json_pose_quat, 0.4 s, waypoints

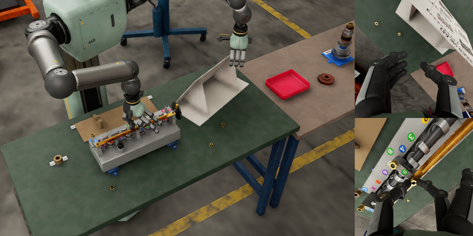R 425 -77 167, 0 2 -100, 85 52 1, 8, tips 0 -14 145, 23 98 133, 0 12 146, -23 98 133. L 559 414 317, 1 -1 -100, -60 80 -1, 28, tips 0 24 145, 23 -22 146, 0 -22 146, -23 -23 147. Base. Camera 1395 -801 1438, -49 49 -72, 71 70 0
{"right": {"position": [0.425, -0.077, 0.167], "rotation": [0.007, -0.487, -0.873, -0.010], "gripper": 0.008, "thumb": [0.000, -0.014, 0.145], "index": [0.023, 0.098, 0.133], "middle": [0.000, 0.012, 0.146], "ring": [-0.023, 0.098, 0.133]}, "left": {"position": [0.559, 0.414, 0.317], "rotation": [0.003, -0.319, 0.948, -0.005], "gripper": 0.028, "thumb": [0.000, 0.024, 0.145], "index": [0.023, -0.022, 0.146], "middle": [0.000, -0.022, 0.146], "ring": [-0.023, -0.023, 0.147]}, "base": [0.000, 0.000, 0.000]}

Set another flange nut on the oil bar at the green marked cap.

{"right": {"position": [0.426, -0.079, 0.166], "rotation": [0.003, -0.470, -0.882, -0.008], "gripper": 0.000, "thumb": [0.000, -0.013, 0.144], "middle": [0.000, 0.010, 0.145]}, "left": {"rotation": [0.005, -0.326, 0.945, -0.006], "gripper": 0.029, "thumb": [0.000, 0.024, 0.144], "middle": [0.000, -0.023, 0.146]}}
